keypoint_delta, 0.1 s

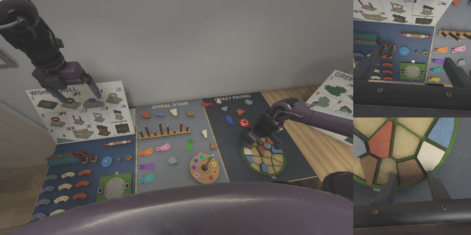R 377 668 291, 0 100 0, -88 0 -48, 51. L -338 358 328, 0 100 0, 99 0 14, 110. Base. Head -8 56. Camera 704, 0 83 56, 100 0 0

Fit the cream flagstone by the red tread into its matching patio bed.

R500479500500501501500501501 L500500500500500500500500500 B500500500 E500500
